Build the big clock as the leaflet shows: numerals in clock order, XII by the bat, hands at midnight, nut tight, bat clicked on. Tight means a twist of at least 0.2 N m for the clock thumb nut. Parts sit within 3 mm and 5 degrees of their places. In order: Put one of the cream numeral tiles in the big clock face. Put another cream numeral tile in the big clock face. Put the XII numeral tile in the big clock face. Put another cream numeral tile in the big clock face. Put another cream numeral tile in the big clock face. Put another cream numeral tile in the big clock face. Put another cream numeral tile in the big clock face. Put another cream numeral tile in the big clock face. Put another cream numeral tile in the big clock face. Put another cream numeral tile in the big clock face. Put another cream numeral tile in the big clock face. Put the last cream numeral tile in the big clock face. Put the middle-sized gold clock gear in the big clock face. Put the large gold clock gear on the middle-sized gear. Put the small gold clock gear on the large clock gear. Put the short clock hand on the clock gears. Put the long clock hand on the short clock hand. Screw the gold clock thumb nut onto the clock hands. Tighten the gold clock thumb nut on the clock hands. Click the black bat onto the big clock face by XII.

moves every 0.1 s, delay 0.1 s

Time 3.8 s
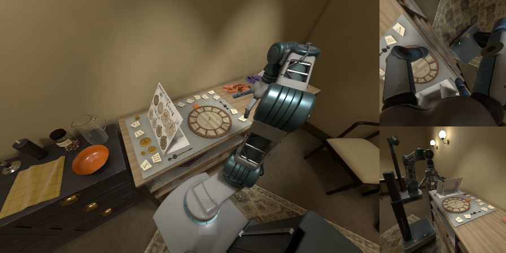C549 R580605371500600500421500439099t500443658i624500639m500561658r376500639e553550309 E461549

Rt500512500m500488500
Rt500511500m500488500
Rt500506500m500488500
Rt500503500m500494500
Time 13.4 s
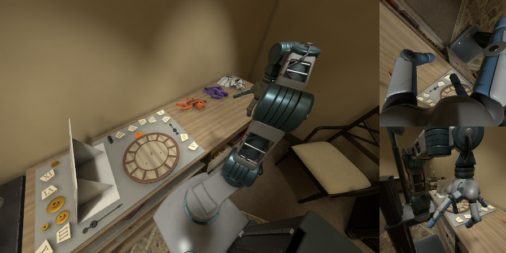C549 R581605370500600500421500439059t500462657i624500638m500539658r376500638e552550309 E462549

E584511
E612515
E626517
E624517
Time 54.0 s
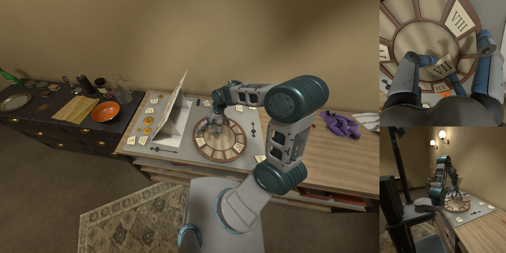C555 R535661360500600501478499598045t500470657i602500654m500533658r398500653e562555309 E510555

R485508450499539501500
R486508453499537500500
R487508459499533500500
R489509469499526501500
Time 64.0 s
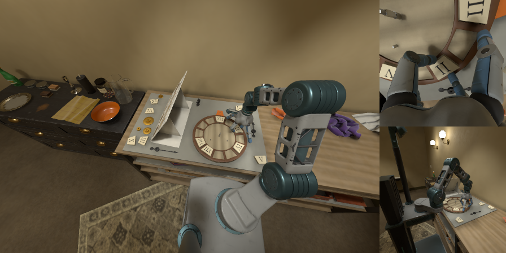C555 R578673368500600500589500546045t500468657i602500654m500532657r388500649e579560315 E510555

Rt500497500m500503500
Rt500497500m500504500
Rm500503500
Ri504500498m500502500r498500498
Rt500499500
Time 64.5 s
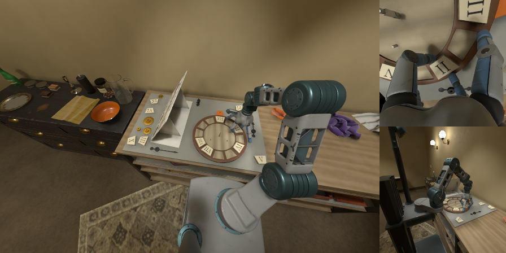C555 R579673368500600500589500546052t500464657i603500653m500536657r388500648e579560315 E510555

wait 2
R500495500t500498500i508500495m500503500r495500496
R501489498500498500500t500497500i513500491r493500495
R505487488500491500500i514500490r494500495
R511489476500482500500i511500491r494500495
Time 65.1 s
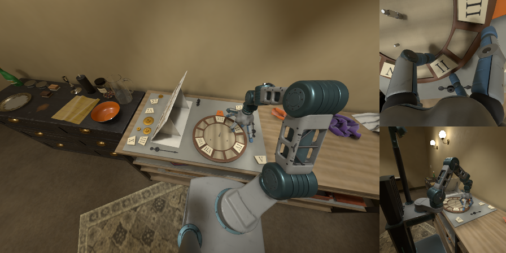C555 R579670368500600500588500547057t500462657i611500648m500538657r383500645e579559313 E510555

R518493463500472500500i507500494r495500495
R523497453500465500500i504500496
R525499447499461500500
R526499445499459500500
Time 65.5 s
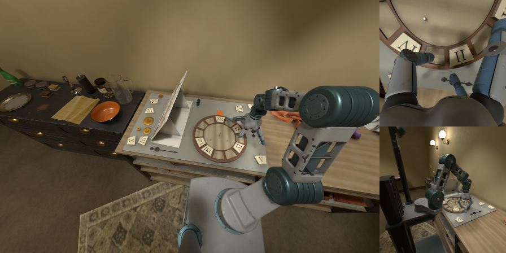C555 R585667354500600501565499576059t500461657i622500639m500539657r377500639e583554300 E510555

R526499445499459500500i501500499
R526499446499460500500
R524500451499463500500
R520501459499468500500
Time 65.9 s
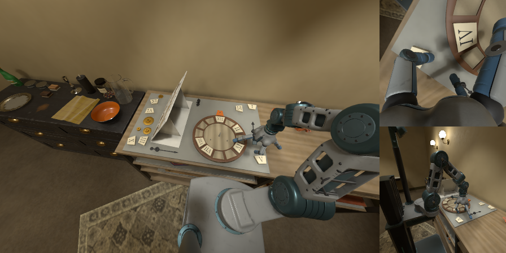C555 R596666331500600501512499599059t500461657i623500638m500539657r376500639e588550280 E510555

R514504470499477500500e503500472
R509507480499485500500e503502482
R505506490500492500500
hold
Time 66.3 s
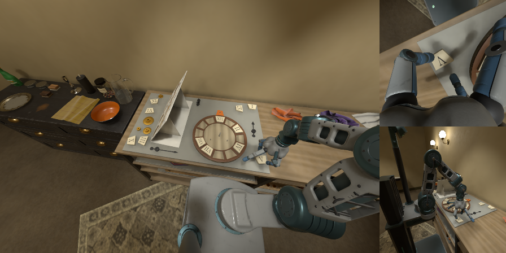C555 R602666317500600500476500597059t500461657i624500638m500539657r376500638e589550270 E510555

hold
hold
hold
R501514500500501499500
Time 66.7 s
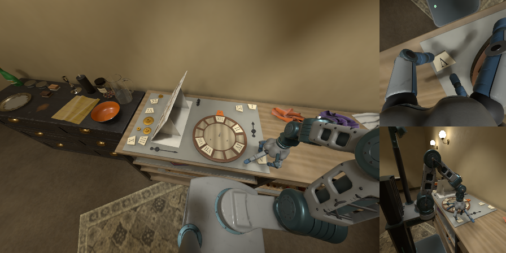C555 R603667316500600500473500596059t500461657i624500638m500539657r376500638e590550269 E510555

R501526501
R501526501499501500500
R500518500t500505500m500495500
R500509500t500511500m500489500
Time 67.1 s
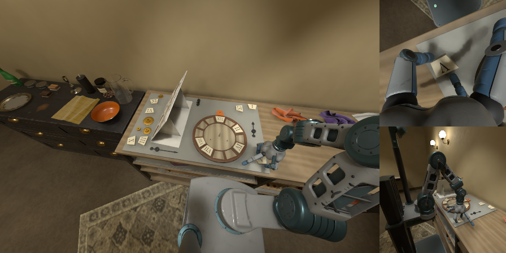C555 R603675316500600499474501597059t500461657i624500638m500539657r376500638e591552276 E510555

R500504500t500503500m500498500
Rt500503499i498500502m500494498r501500501
R500500500t500503498i496500504m500493497r505500505
R500495500t500505499i493500506m500492498r507500506
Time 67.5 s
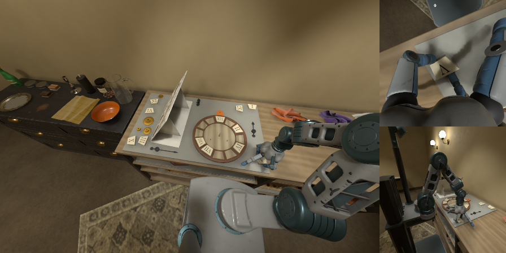C555 R603676316500600500474500597047t500467657i623500639m500533657r377500639e592553278 E510555

R499489500500502500500t500504499i493500505r508500506
R495487501500508500500i493500505r507500505
R490489502500517500500t500504499i493500505r507500505
R485492503500527500500t500505499i494500504r507500505e493497487
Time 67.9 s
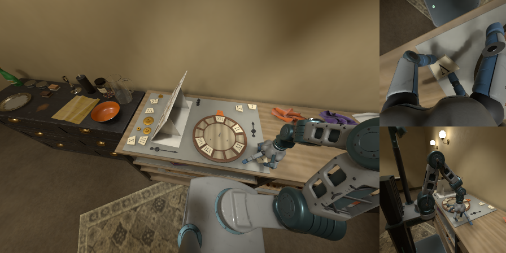C555 R602672317500600500482500598046t500467657i615500645m500532657r386500646e591551274 E510555

R481495504500534500500i494500504m500493498r507500505e493500489
R479497503500538500500i494500504r506500504e493499492
R478497505500540500500
R478497505500540501500i495500503
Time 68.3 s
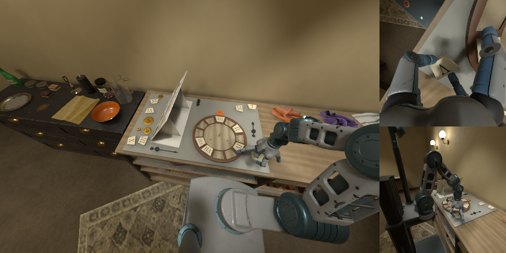C555 R594669318501600500532500595046t500468657i608500650m500532657r393500651e588551272 E510555

R477497504500540501500i495500503
R478497504500541501500
R477497505500541500500
R478498505500540500500
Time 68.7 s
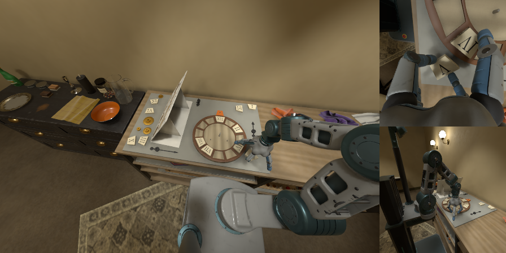C555 R585668320500600500579500561045t500468657i603500653m500532657r394500652e585550272 E510555

R478498504500540500500
R478499504500541501500
R477500504500541501500
R477500504500540500500
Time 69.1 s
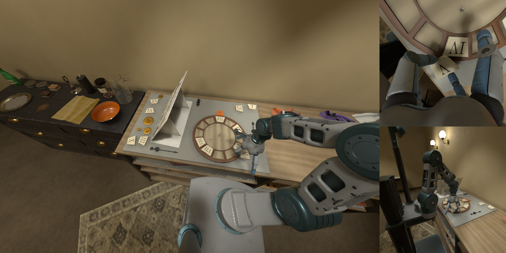C555 R576667322500600500599500514045t500468657i602500654m500532657r395500652e583550273 E510555

R478500504500540500500e494502499
R478499505501540500500
R478499504501540501500
R480500504500536501500
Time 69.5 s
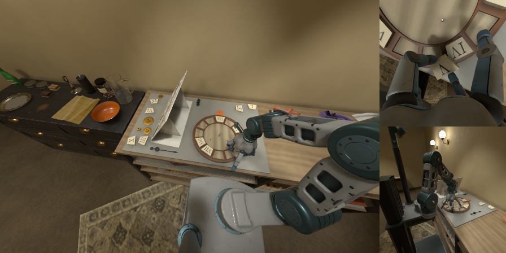C555 R566666324500600500587500451045t500468657i602500654m500532657r395500652e580550275 E510555

R483502503500531501500
R488504502500522500500
R492507502500515500500
R496506502
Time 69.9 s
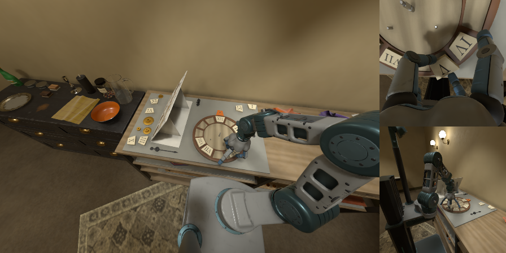C555 R560666325500600500561500421045t500468657i602500654m500532657r395500652e578551277 E510555

R498504500500502501500
hold
R501501500500500500500
hold
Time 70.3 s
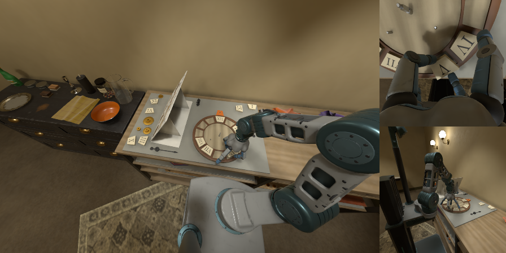C555 R559667325500600500557500418045t500468657i602500654m500532657r395500652e577551279 E510555

hold
R500506500500504500500
R500512500500507500500
R500513500
R500511500
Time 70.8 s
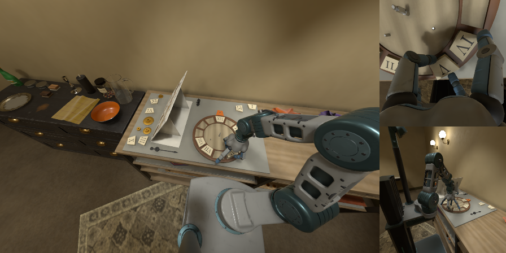C555 R559669326500600500553500415045t500468657i602500654m500532657r395500652e576552280 E510555

R500507500
R500505500t500503499m500494498
Rt500501500m500498500
Rt500499500m500501500
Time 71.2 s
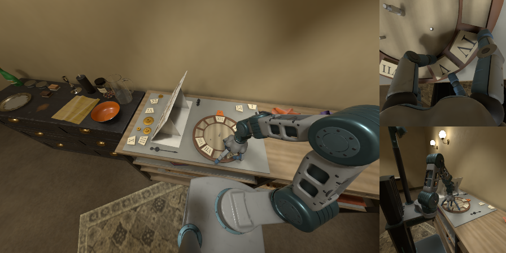C555 R559672326500600500552500415046t500468657i603500653m500532657r395500652e575553282 E510555

Rt500497500m500503500
Rt500496500m500504500
hold
hold
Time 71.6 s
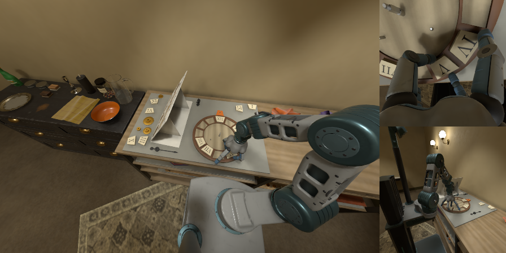C555 R559672326500600501552500415050t500466657i603500653m500534657r395500652e575553282 E510555

hold
Ri498500501m500501500
hold
hold
Ri498500501
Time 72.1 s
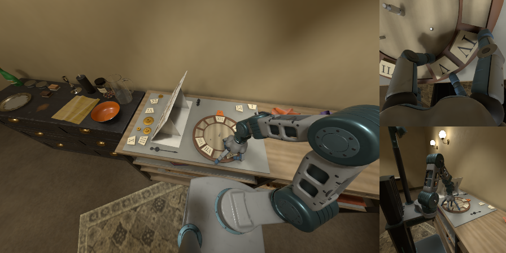C555 R559672326501600501552500415055t500463658i603500653m500537657r395500652e575553282 E510555

R500499500t500494500i507500496m500507500r492500494
R500492500t500493500i513500492r488500491
R495484501499499501500i516500489r487500490
R487476503500496500500i514500489r490500492
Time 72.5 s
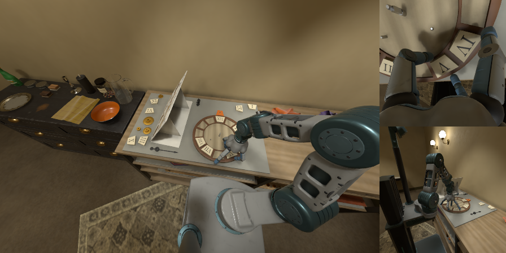C555 R559670326500600500552500415066t500457658i611500648m500542657r386500646e576552281 E510555

R475471504500492500500i509500492r492500494
R463466506500489500500i506500495
R456463507499486500500
R453461507499485500500r499500499
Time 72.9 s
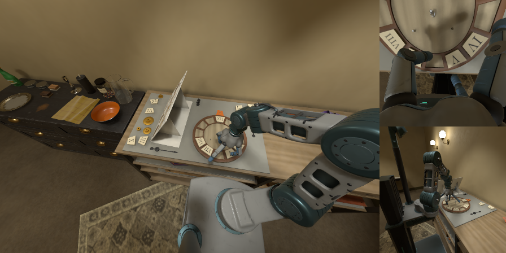C555 R549658327500600501560501420069t500456658i622500639m500543657r377500639e576550277 E510555

R452460507500485500500
R452459507501485501500
R452459507502484502500
R452460508503484503500
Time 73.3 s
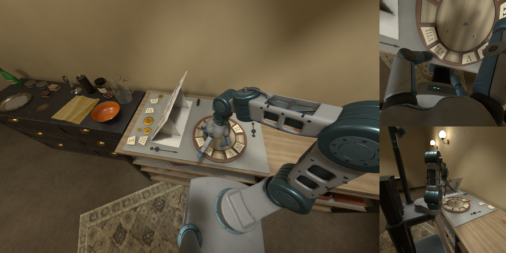C555 R527639331499600502578502437069t500456658i624500638m500544657r376500638e574549279 E510555

R452460507503485504500
R452460507503485504500e484502513
R452460508504485504500
R452460507504485505500
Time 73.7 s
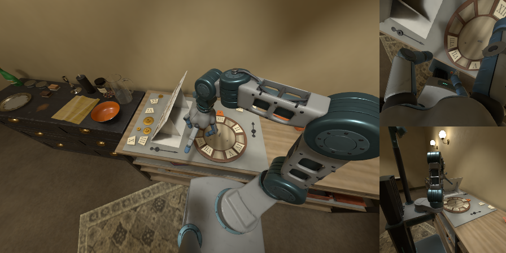C555 R507622334493600506589509456069t500456658i624500638m500544657r376500638e569549285 E510555

R451462508504484505500
R449465509504484505500
R444474509504483504500
R439486510505481503500
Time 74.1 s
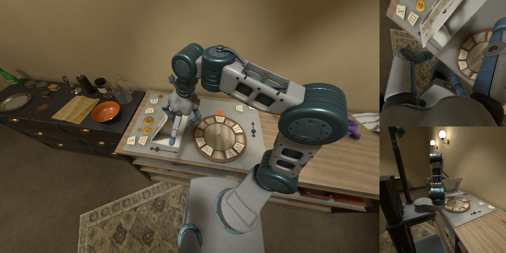C555 R487605337485598509596517478069t500456658i624500638m500544657r376500638e559550293 E510555

R436496510505480502500
R435500510504481501500
R439514510503482500500e445519523
R447536509502484498500e451522519
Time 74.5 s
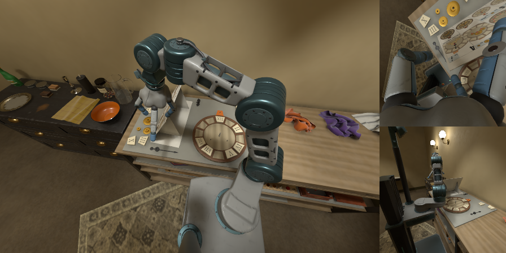C555 R464602341481598509598519503069t500456658i624500638m500544657r376500638e540555304 E510555

R456552508501486496500e456523516
R459555507500487496500e457524516
R458554507500487495500
R458552507500487495500
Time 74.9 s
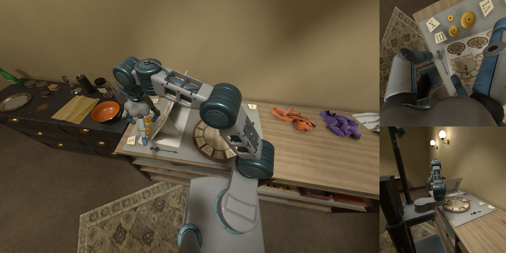C555 R442622345486599506596512526069t500456658i624500638m500544657r376500638e520564312 E510555

R458551507500487494500
R458551507500487494500
R457552507499487495500
R457552507499487496500
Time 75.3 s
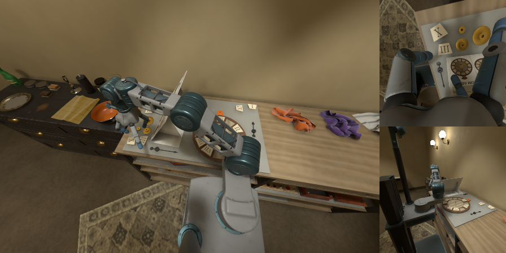C555 R425642347494600502590504544069t500456658i624500638m500544657r376500638e498576318 E510555

R461549507500487497500
R465543506500489498500
R473536505500492499500
R482529504500494499500
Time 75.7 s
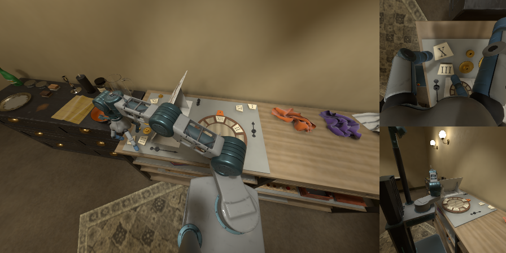C555 R409660350499600500581501559069t500456658i624500638m500544657r376500638e478590321 E510555

R491520502
R497510501
hold
hold
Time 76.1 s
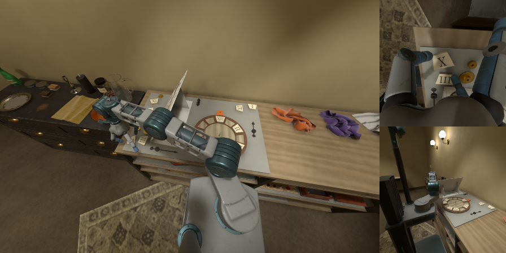C555 R406666351500600500579500562069t500456658i624500638m500544657r376500638e472596321 E510555

hold
R500504499500506500500t500501500m500499500e501503500
R500508498500511500500t500504499i498500502m500494499r501500501
R500516498500509500500t500501500i499500500m500499500r500500499
